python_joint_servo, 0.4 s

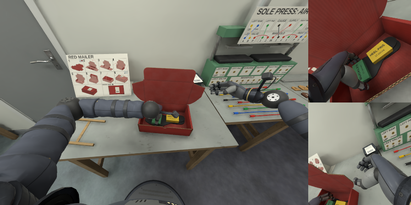R joints 42 68 -41 98 110 -32 38, 596 -265 193, 14 90 -42, 99 -16 -3, 32, tips 15 24 124, 21 70 126, 4 70 126, -13 71 122, -27 73 109. L joints 72 27 -89 114 36 -85 83, 493 22 34, -1 0 -100, -99 11 1, 84, tips 15 3 125, 21 -96 126, 4 -96 125, -12 -96 122, -28 -97 106. Torso joints 632. Base. Head 6 46. Camera 130 8 544, 69 7 -72, 10 -99 0
right.servo_j([0.731, 1.192, -0.715, 1.717, 1.919, -0.560, 0.656])
right.gripper.move(0.032)
right.move_thumb(0.015, 0.024, 0.124)
right.move_index(0.021, 0.070, 0.126)
right.move_middle(0.004, 0.070, 0.126)
right.move_ring(-0.013, 0.071, 0.122)
right.move_little(-0.027, 0.073, 0.109)
left.servo_j([1.248, 0.472, -1.556, 1.996, 0.622, -1.477, 1.448])
left.gripper.move(0.084)
left.move_thumb(0.015, 0.003, 0.125)
left.move_index(0.021, -0.096, 0.126)
left.move_middle(0.004, -0.096, 0.125)
left.move_ring(-0.012, -0.096, 0.122)
left.move_little(-0.028, -0.097, 0.106)
torso.move(0.632)
base.move(0.000, 0.000, 0.000)
head.move(0.100, 0.801)

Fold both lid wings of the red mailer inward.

right.servo_j([0.734, 1.192, -0.716, 1.718, 1.915, -0.561, 0.661])
right.move_thumb(0.015, 0.023, 0.124)
left.servo_j([1.374, 0.512, -1.424, 2.085, 0.804, -1.572, 1.420])
left.gripper.move(0.078)
left.move_thumb(0.015, -0.002, 0.125)
left.move_index(0.021, -0.093, 0.126)
left.move_middle(0.004, -0.094, 0.125)
left.move_ring(-0.012, -0.094, 0.122)
left.move_little(-0.028, -0.095, 0.107)
